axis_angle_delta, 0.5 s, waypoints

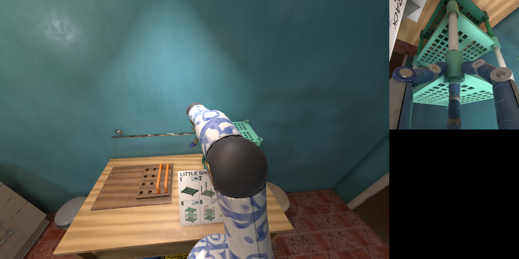R 561 11 376, 30 -36 -88, 95 17 26, 24, tips 0 -19 145, 17 10 145, -18 11 146. Base. Camera 29 144 826, 82 -7 -56, -8 -100 0

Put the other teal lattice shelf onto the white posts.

position: 0.0 0.0 0.0; rotation: 0.01 0.84 0.55 1.4; gripper: 0.9; thumb: 0.0 2.2 -1.1; index: -2.9 -1.8 -2.0; middle: 3.4 -1.8 -2.8
base: 0.0 0.0 0.0
